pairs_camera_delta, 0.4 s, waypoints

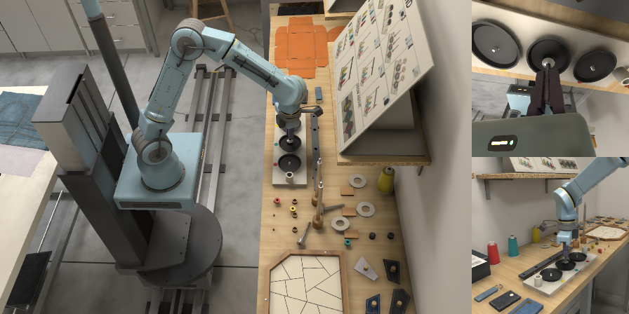R 180 -77 1467, 10 63 77, 34 70 -62, 7. Base. Camera 1169, -10 -63 -77

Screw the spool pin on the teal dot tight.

position x=-1 y=+1 z=+1 rotation rx=+3.6 ry=+23.6 rz=+28.7 grip=-7 | base forward=+0 left=+0 turn_left=+0.0
